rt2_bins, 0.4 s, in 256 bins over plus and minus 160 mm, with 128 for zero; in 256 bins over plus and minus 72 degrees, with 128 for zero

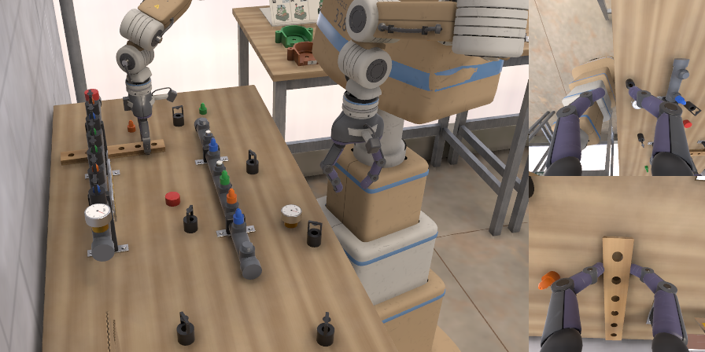R 499 -294 17, 0 0 -100, 22 97 0, 34, tips 0 -26 145, 0 25 146. L 289 272 180, 1 0 -100, 97 -24 1, 35, tips 0 26 146, 0 -26 147. Base. Camera 887 1036 840, -40 -73 -56, -88 47 1

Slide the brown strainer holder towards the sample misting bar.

0 128 128 128 128 128 128 184 128 113 133 128 150 135 128 128 128 128 128 128 184 128 128 128 128 128 128 128 128 128
